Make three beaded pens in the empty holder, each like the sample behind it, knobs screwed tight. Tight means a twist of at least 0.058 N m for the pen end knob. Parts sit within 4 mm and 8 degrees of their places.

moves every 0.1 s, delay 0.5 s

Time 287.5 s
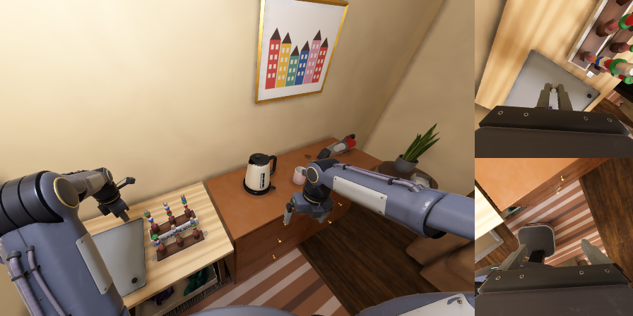C537 R558629329501600500600499504110e578542259 L383651346499600500585501447015e419552287

L544496488499483500500
L546504493500483500500
L535514497500487500500
L520520499500491499500
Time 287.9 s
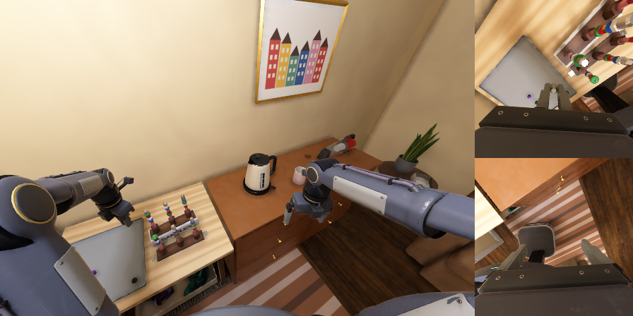C537 R558629329501600500600499504110e578542259 L396644336500600500596500473015e424544273

L508515500500495499500
hold
hold
hold
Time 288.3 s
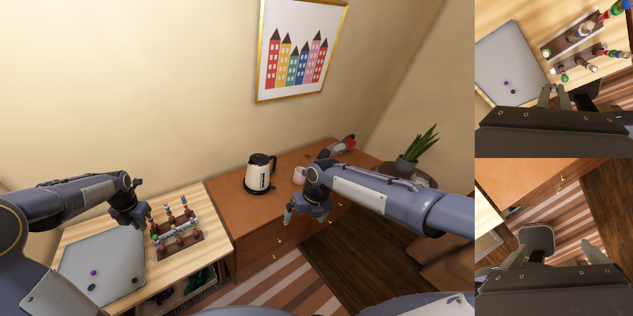C537 R558629330500600500600499504110e577542260 L415643332499600500600501498015e427542268

hold
hold
hold
hold
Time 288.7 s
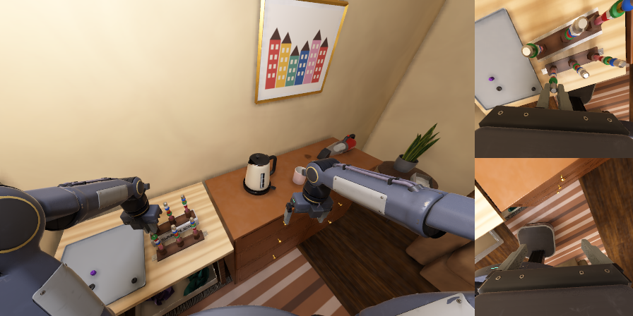C537 R558629329500600500600500504110e577542259 L418648332500600500600500504015e428542271

hold
L499501499
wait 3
L500502499
L500504498
L499505497501501500500
L499506498
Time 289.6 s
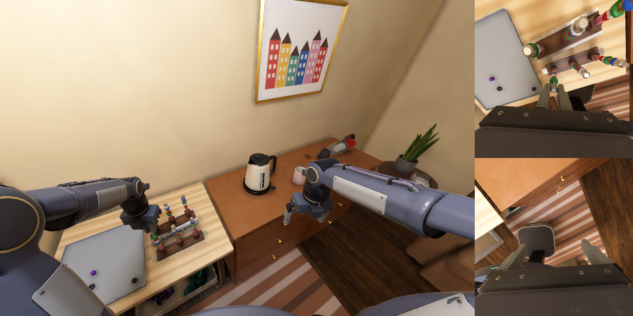C537 R558629329500600500600500504110e577542259 L418648332500600500600500504015e428542271

L500506499
L500506499
L500505499
L500505499
L500505500
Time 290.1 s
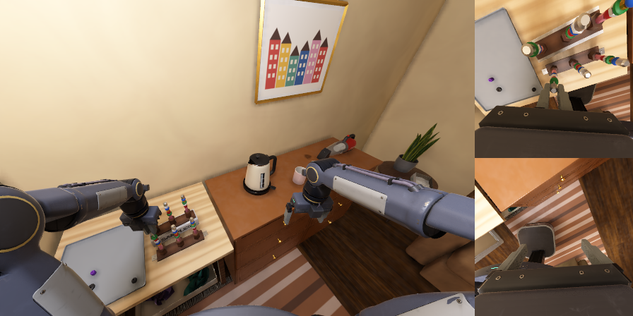C537 R558629329500600500600500504110e577542259 L417649331500600500600500503015e428542271

L500506500
L500506499
L500501499
hold
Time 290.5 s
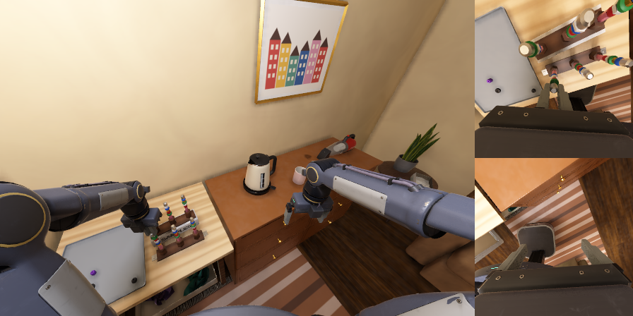C537 R558629329500600500600500504110e577542259 L417651331500600500600500503015e428543273

hold
hold
hold
hold
L500500499
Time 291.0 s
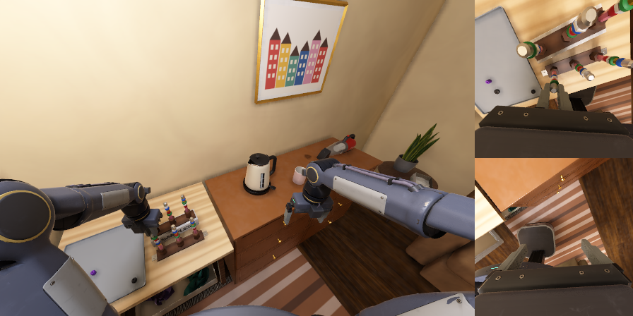C537 R558630330500600500600500504110e577542260 L417652332500600500600500503015e428543274

L501492500
L501485501499499500500
L500488501
L499497500500500500500
hold
L500501499
hold
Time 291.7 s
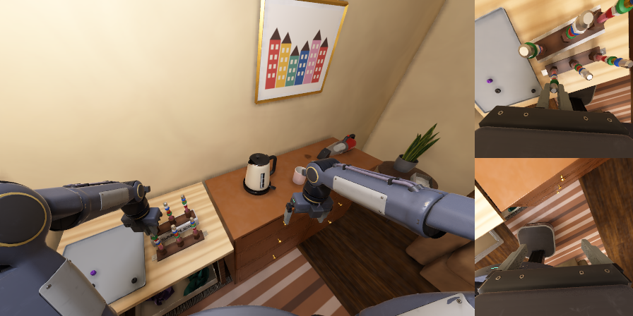C537 R558629329500600500600500504110e577542259 L418649332500600500600500503015e428542271

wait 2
L501502498
L501504497
L502505497
L501506497
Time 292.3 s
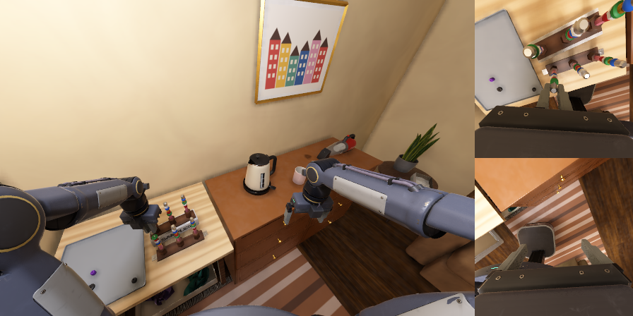C537 R558629329500600500600500504110e577542259 L417648332500600500600500503015e428542271

L500506498
L500506499
L500506500
L500506500
L500506499
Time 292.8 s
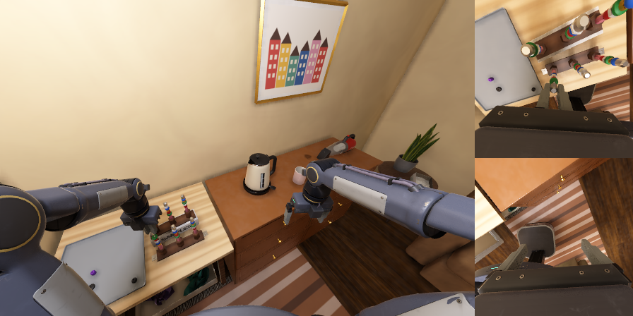C537 R558629329500600500600500504110e577542259 L418649331500600500600500503015e428542271

L500507499
L500506499
L500501499
hold
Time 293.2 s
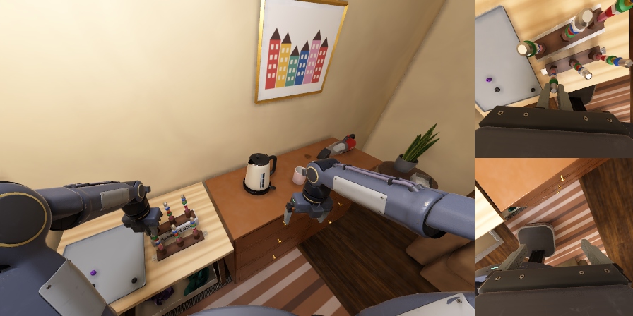C537 R558629329500600500600500504110e577542259 L418651331500600500600500504015e428543273

L500501499
hold
hold
hold
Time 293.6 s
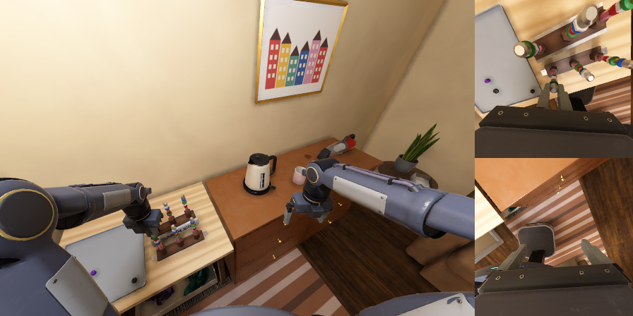C537 R558630330500600500600500504110e577542259 L418653331500600500600500503015e428543274

hold
L500501499501512500500
L500501499501531500500
L500501499500542500500
L500502500500546500500
L500502499500545500500
L500501499500546500500
L500501499500546500500
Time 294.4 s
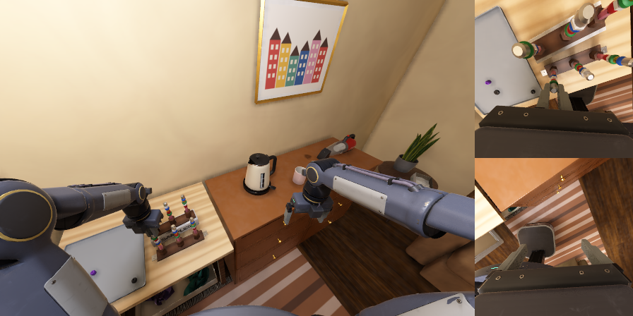C537 R558629329500600500600500504110e577542259 L418653331500600500599500490015e427543273

L500501499501546500500
L500501499501545500500
L500502500500545500500
L500502500500546500500
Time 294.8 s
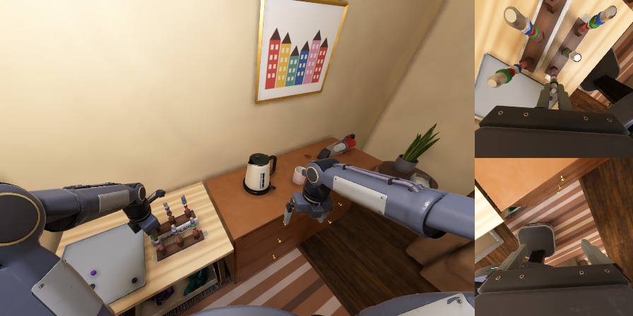C537 R558630330500600500600500504110e577542260 L418653331500600500570500429015e424544273

L499501500500546499500
L499501499501545499500
L500501499501545500500
L500501499501546500500
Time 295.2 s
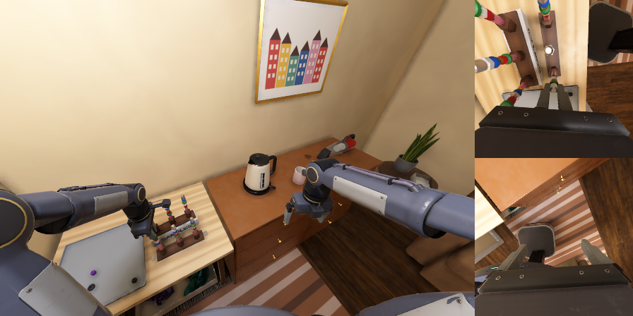C537 R558629330500600500600500504110e577542260 L418653331500600500509500400015e421545272

L500501500500546500500
L500501500500535500500
L500501499501517500500
hold
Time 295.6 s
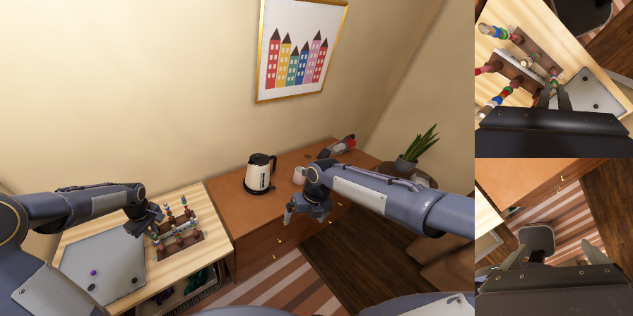C537 R558629330500600500600500504110e578542260 L418653331501600499443499418015e418545272

hold
hold
L500501500500500500510
hold
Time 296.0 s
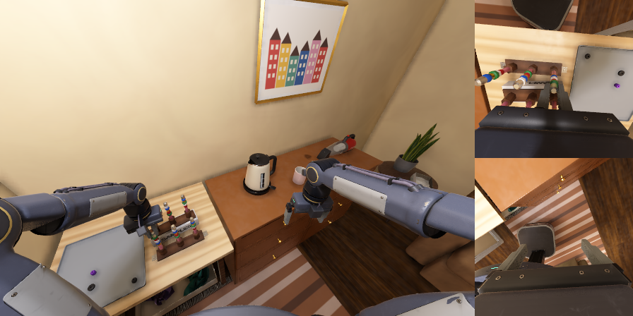C537 R558629330500600500600500504110e577542259 L418653331500600498408499462015e417546271

hold
hold
L501501499500488500500
L500501499500466500500
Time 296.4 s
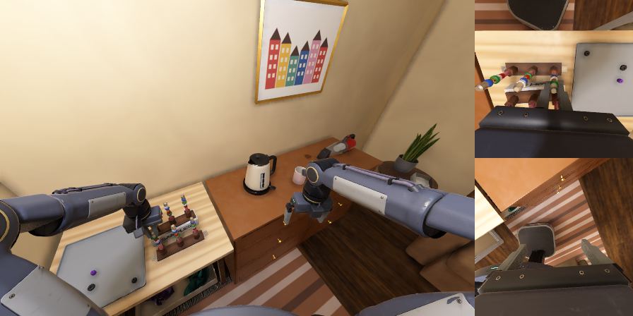C537 R558629330500600500600500504110e577542260 L418653331500600499407500463015e417546271

L500501499500452500500
L500501499500447501500
L500501499500446501500
L501501499500447501500
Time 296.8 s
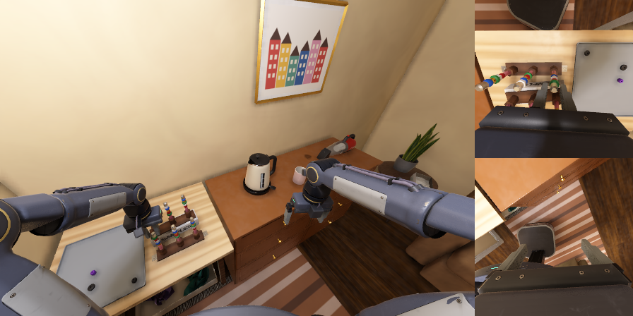C537 R558629329500600500600500504110e578542259 L418653331500600499410500457025e417546271

L500501498500448500500
L500501499500448500500
L500501499500448501500
L500501499500447501500
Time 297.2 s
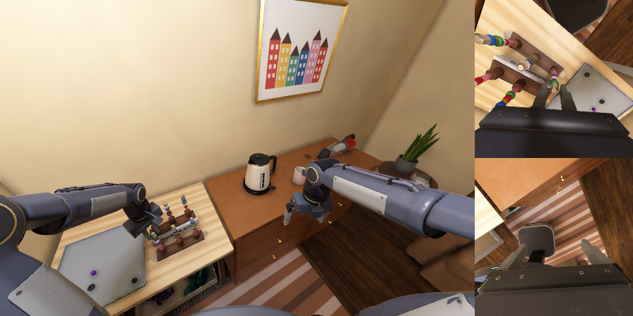C537 R558629329500600500600500504110e577542259 L418653331500600499466499406025e419545272

L500501499500447500500e510497500
L501500499500446500500
L501500499500447501500
L500501499500448501500
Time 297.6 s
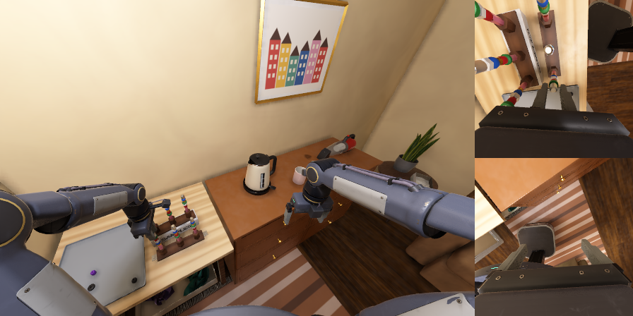C537 R558629329500600500600500504110e578542259 L418653331500600499543499410025e421545272

L500501499500448500500
L500501499500446500500
L500501499500448500500
L500501499500448500500
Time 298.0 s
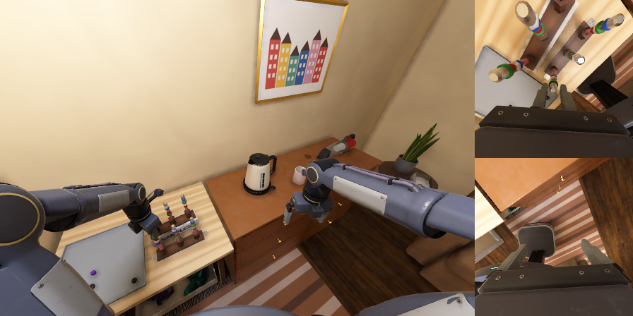C537 R558629329500600500600500504110e577542259 L418653331500600499595500470025e425544273

L500501500500447501500e515497503
L500501500500447501500
L500501499500447500500
L500501499500447500500
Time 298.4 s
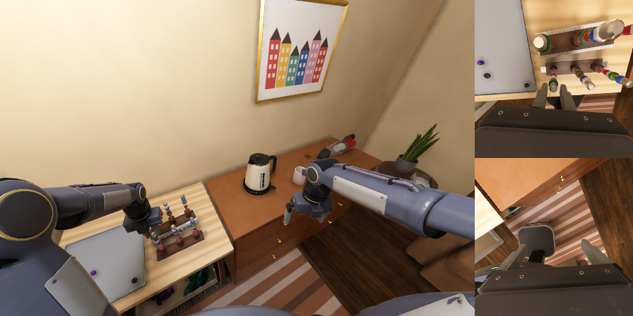C537 R558629329500600500600500504110e577542259 L418653331500600499589500547025e429543275

L500501499500448501500
L500501499500447501500
L500501499500448500500
L500501499500447500500
